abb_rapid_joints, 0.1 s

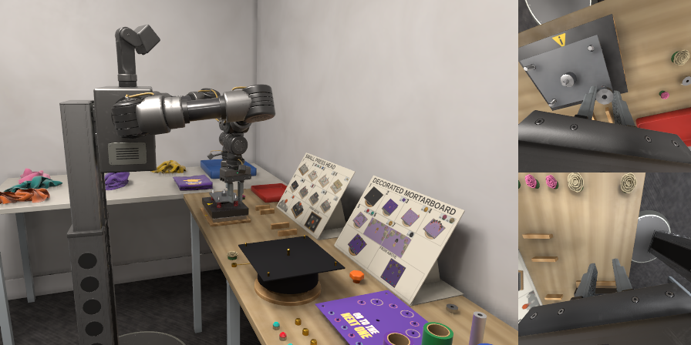R joints 99 11 -111 117 -69 -1 86, 418 -89 167, 0 0 -100, -95 -31 0, 29. L joints 94 35 -114 115 -69 -6 144, 455 243 132, 0 0 -100, 42 91 0, 29. Torso joints 825. Base. Camera 131 -1496 611, 25 94 -23, 97 -26 1
T_ROB_R: MoveAbsJ [98.6,11.4,-110.8,117.5,-69.1,-1.2,86.1], vmax, fine, tool0;
T_ROB_R: g_MoveTo 28.5;
T_ROB_L: MoveAbsJ [94.5,34.8,-113.9,115.3,-69.0,-5.7,143.7], vmax, fine, tool0;
T_ROB_L: g_MoveTo 28.5;
Set_torso [825.1];
Set_base [0.0,0.0,0.0];

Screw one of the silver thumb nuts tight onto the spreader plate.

T_ROB_L: MoveAbsJ [94.2,34.6,-114.0,115.0,-68.9,-5.9,143.6], vmax, fine, tool0;
T_ROB_L: g_MoveTo 20.2;
